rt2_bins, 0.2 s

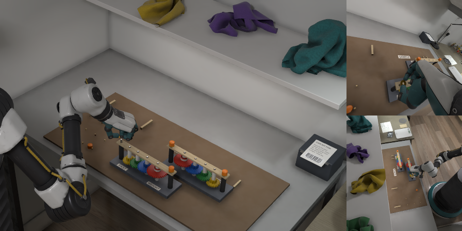R 395 -417 109, 10 4 -99, 40 -92 0, 5, tips 17 31 106, 19 59 108, 7 44 67, -10 42 59, -22 40 54. Base. Camera -983 -776 1263, 79 12 -60, 18 -98 5

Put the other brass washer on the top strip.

0 128 128 124 128 128 128 246 128 128 128 128 128 128 128 128 128 128 128 128 128 128 128 128 128 128
